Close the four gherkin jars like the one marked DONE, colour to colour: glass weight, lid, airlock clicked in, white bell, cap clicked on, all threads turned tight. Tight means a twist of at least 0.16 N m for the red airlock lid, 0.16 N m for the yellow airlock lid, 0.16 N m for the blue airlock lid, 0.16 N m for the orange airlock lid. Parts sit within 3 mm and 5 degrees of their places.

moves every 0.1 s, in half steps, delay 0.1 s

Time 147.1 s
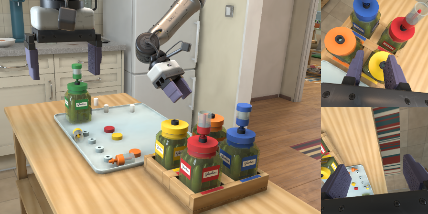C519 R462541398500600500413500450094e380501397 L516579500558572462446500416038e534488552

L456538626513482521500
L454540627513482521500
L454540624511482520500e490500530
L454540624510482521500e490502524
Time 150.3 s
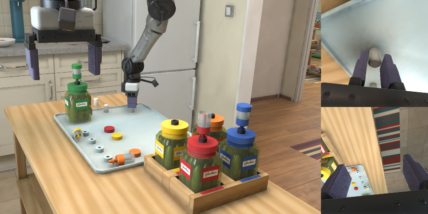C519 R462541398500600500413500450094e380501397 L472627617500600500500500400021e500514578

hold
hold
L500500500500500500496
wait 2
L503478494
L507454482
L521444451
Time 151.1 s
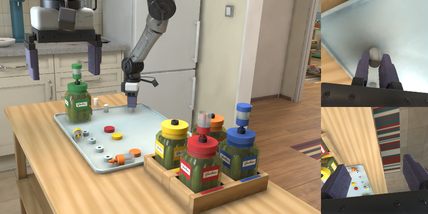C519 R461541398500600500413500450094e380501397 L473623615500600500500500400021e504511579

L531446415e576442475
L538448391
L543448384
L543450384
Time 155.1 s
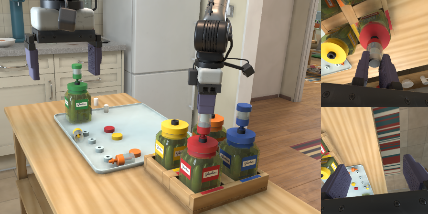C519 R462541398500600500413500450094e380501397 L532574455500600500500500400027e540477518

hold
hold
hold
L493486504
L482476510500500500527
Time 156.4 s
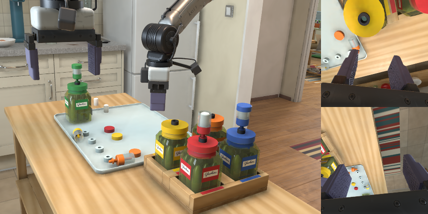C519 R462541398500600500413500450094e380501397 L497581480500600500500500400056e539484529

L418542590
L421542593
L426542596
L430544600
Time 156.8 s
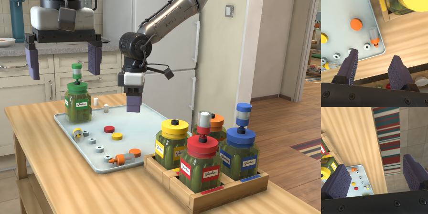C519 R462541398500600500413500450094e380501397 L481590499500600500500500400056e534494535

L435546602
L439546603e470542532
L445548606
L449548607
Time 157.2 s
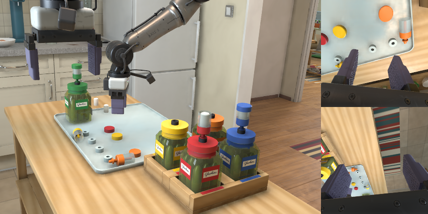C519 R462541398500600500413500450094e380500397 L466601524500600500500500400056e528503543

L454550610
L459552609
L466556610e459536538
L470560606
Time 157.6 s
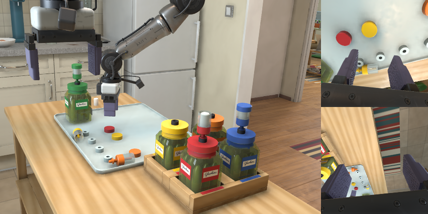C519 R461541398500600500413500450094e380501397 L458613547500600500500500400056e519511553

L480560588
L487554566
L494532534
L499512510
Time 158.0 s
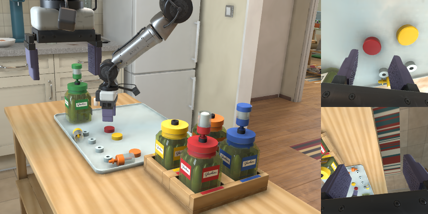C519 R461541398500600500413500450094e380501397 L455622559500600500500500400056e512516557

hold
hold
L500522500
L501544501
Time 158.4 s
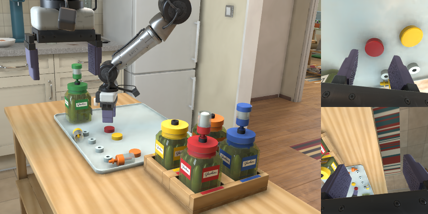C519 R462541398500600500413500450094e380501397 L456623559500600500500500400056e511517557

L500554500
L500546500500500500460
L500528500501500499460
L500512500501500499460
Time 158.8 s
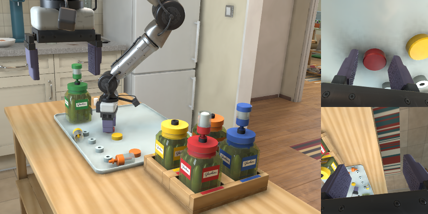C519 R461541398500600500413500450094e380501397 L456633559500600500500500400050e506522556

L501504499500500500460
L501502499500500500460
hold
hold
hold
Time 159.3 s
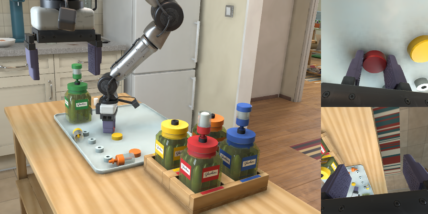C519 R462541398500600500413500450094e380501398 L456633559500600501500501400039e506523555

hold
L506478494e518488496
L513452484e537472494
L534436458500500497500
L553434431
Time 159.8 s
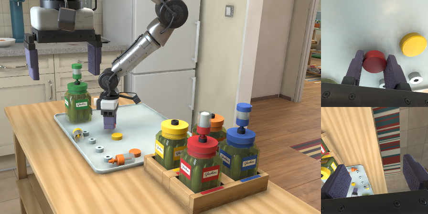C519 R461541398500600500413500450094e380501397 L460623553501600501500501400039e512517554

L564432411499500496500
L567430405500500494500
L567432405500500494500e554442469
L570436403500500494500e550442468
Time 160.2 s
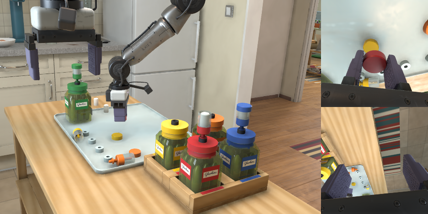C519 R461541398500600500413500450094e380501397 L474609534505600500500500400039e525505549

L572436403499500493500e545442472
L571436404500500494500
L570438403500500494500
L570440403500500494500
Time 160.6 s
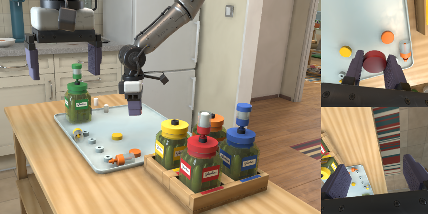C519 R462541398500600500413500450094e380501397 L489596513509600500500500400039e533493544

L570440403500500494500
L570440403500500494500
L571442401499500493500
L572444403500500492500e518460462
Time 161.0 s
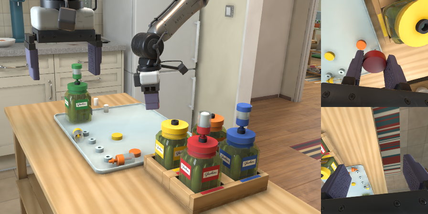C519 R462541398500600500413500450094e380501397 L504583493514599500500500400039e538484538

L572444400
L572446400500500494500
L572450400499500493500
L572454400500500492500
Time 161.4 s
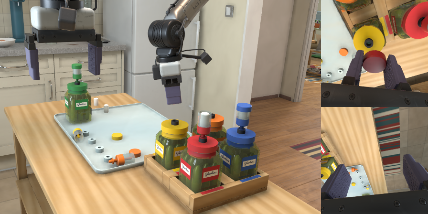C519 R462541398500600500413500450094e380501397 L517574474517598500500500400039e541477530

L571462401
L567474408500502494500e500484441
L545500438e496498453
L523520466
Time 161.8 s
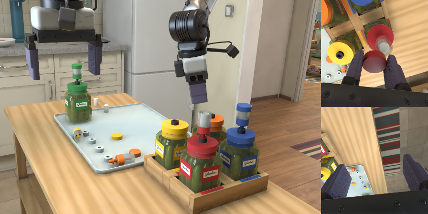C519 R462541398500600500413500450094e380501397 L531569455521598500499501400039e541475518

L507522490
hold
hold
hold
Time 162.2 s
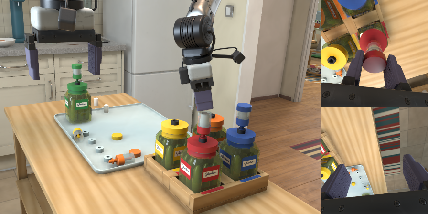C519 R462541398500600500413500450094e380501397 L531571455521598500499500400039e540476517

L499506501500500489500
L499510501500500477500
L497512500500500480500
L500510500500500489500
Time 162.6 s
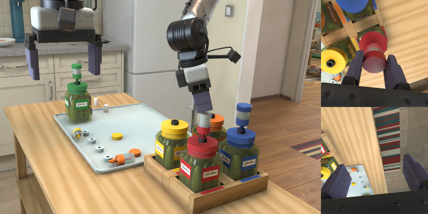C519 R461541398500600500413500450094e380501397 L531573455532595500499500400039e539478515

L503508500500500494500
L504506501500500500500
L504506501500500514500
L506506500500500525500
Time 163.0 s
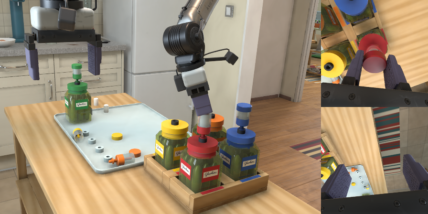C519 R461541398500600500413500450094e380501397 L532574455528596500499500400039e539479515

L506504500500500531500
L503504500500500534500
L503504500500500531500
L500504500500500528500
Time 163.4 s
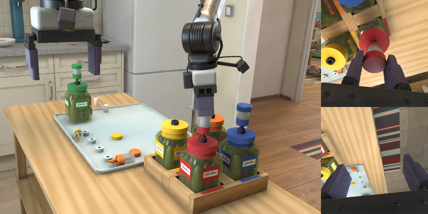C519 R462541398500600500413500450094e380501397 L532575455507600500499500400039e540478517

L500502500500500517500
hold
hold
L500510500
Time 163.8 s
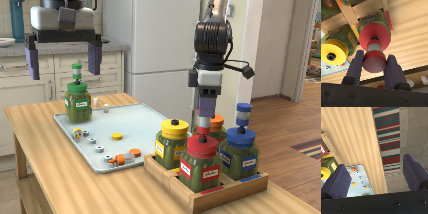C519 R462541398500600500413500450094e380501397 L532576455500600500499500400039e540478518

L500520500
L500524500
L500524503
L500526503
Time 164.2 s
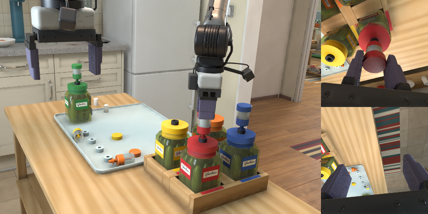C519 R462541398500600500413500450094e380500398 L532577455500600500499500400039e539479517

hold
L500524503
hold
L500522503
L500510503
L500498503
L500496500e503490500
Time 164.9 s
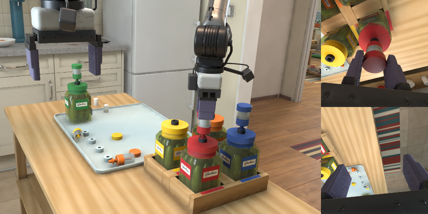C519 R461541398500600500413500450094e380501397 L532577455500600500499500400038e539479518

L500496500
hold
hold
L500500500500500500500
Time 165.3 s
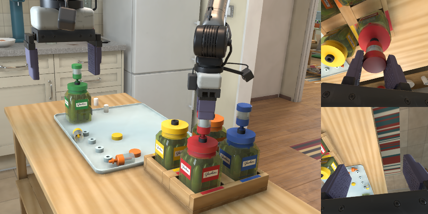C519 R462541398500600500413500450094e380501397 L532577455500600500499500400038e540479517

hold
hold
hold
L500500500500500500513
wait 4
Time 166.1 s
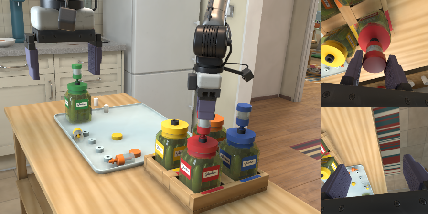C519 R462541398500600500413500450094e380501397 L532577455500600500499500400050e539479517

hold
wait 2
L496470504501498501500
L487444513
L463446534500492503500
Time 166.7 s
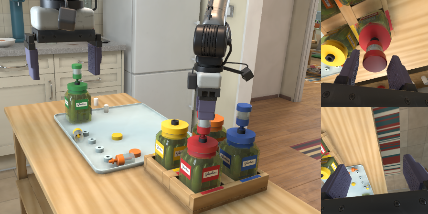C519 R462541398500600500413500450094e380501397 L531571456500600500500500400051e541476520

L431474558500486508500
L406506576500480511500
L402528580499478510500
L404546582499478510500e493524535
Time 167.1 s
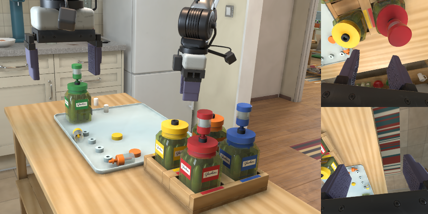C519 R462541398500600500413500450094e380501397 L514570470494600499513500401051e541476531

L405560578499480510500
L412572573499480510500
L416582566499482510500
L426592559499482510500
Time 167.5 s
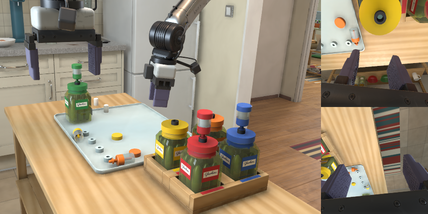C519 R461541398500600500413500450094e380501397 L497583483488599497525500403051e538485535

L435602554496482510500
L446612545497482508500
L457616534499484507500
L473608518499490504500
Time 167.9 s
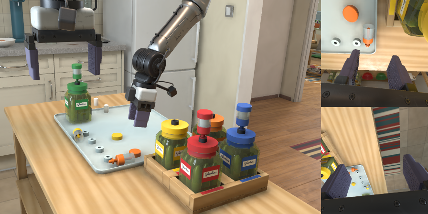C519 R462541398500600500413500450094e380501397 L484605494482598493538501407051e530501536

L487590510497494503500
L499552504
hold
L503500500
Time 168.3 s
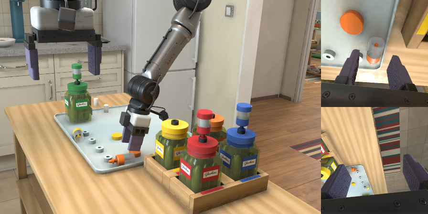C519 R461541398500600500413500450094e380501397 L482620496481598491541500409051e525509534

hold
L497500500499500499500
L493504499493500496500
L489510497487500493500
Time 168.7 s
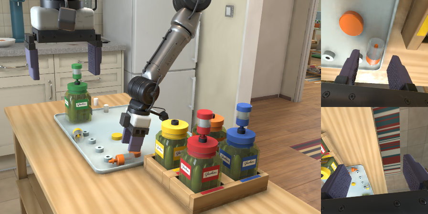C519 R462541398500600500413500450094e380501397 L481620496481598490541499409051e524510535

L484520496483498491500
L484532493480498491500
L490540493486500494500
L496540493494500497460
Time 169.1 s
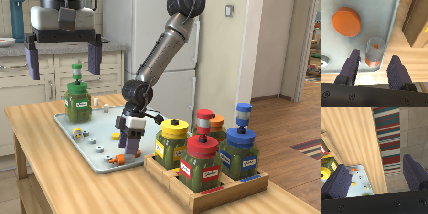C519 R461541398500600500413500450094e380501397 L478627495487597478541485410051e518516540

L504526493499500499460
L503512497500500500460
L501504501
L500502500500500500460
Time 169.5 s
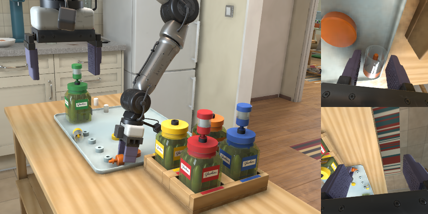C519 R462541398500600500413500450094e380501397 L479630494488597478541484410033e516518539

L499500499500500500467
hold
hold
hold
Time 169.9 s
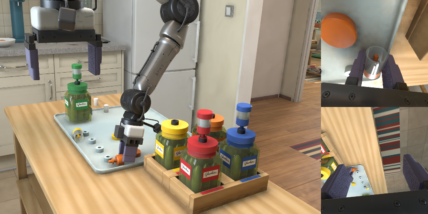C519 R462541398500600500413500450094e380501397 L479630494488597478541484410032e516518539

L503470506501502499500e521480504
L511438514504504493500e538458516
L538416538513516473500
L559412562521530451500
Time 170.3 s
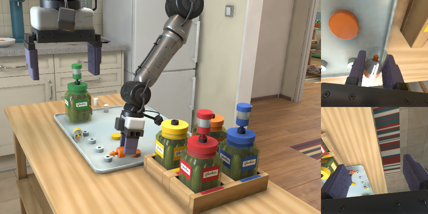C519 R462541398500600500413500450094e380501397 L482620498495598482535485408032e522511542

L578412570524540434500
L592414564521546425500
L602414551514548424500
L609412536506550424500
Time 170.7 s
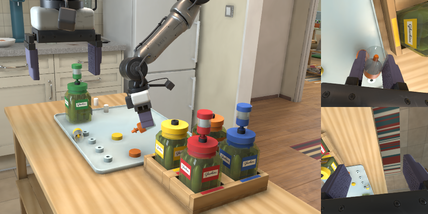C519 R461541398500600500413500450094e380501397 L502599511545589489493491401032e528501548

L614414519497550424500e520456526
L617416502490552425500
L617418482483554426500
L613424466475556429500
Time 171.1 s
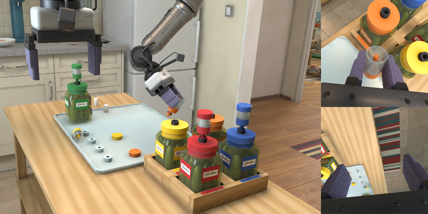C519 R462541398500600500413500450094e380501397 L526582510574554460454497411032e532492554

L606436448469554438500
L591452441469548449500
L562482455479530470500
L533508473489514486500
